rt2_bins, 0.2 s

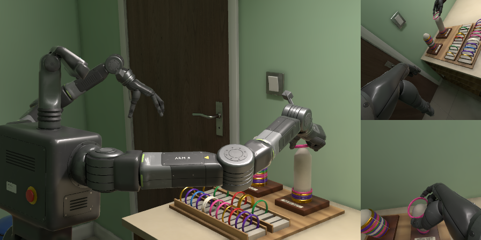R 721 -422 229, 37 56 -74, 84 -54 1, 42, tips 16 8 124, 15 85 126, 7 45 63, -11 43 56, -22 42 51. L 565 154 295, 0 0 -100, -73 68 0, 96, tips 15 12 123, 21 -106 124, 4 -106 125, -13 -107 122, -28 -104 102. Base. Camera -743 -1186 691, 73 65 -22, 66 -75 -3

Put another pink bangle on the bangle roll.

0 128 127 115 130 126 127 184 128 128 128 128 128 128 128 128 128 128 128 128 128 128 128 128 128 128 128 128 128 0 128 128 128 128 128 128 128 128 128 128 128 128 128 128 128 128 128 128
